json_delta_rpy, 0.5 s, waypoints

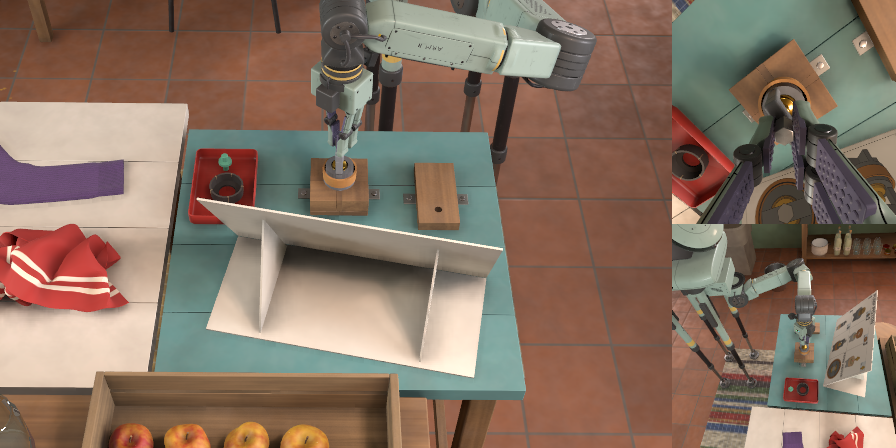R 577 -319 138, 0 0 -100, 69 73 0, 13. Camera 1653 -476 1225, -63 9 -77, 12 99 1

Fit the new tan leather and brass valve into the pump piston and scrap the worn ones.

{"arm": {"position": {"x": 0.0, "y": 0.0, "z": 0.1}, "rotation": {"roll": 0.0, "pitch": 0.0, "yaw": -16.3}, "grip": 0.05}}
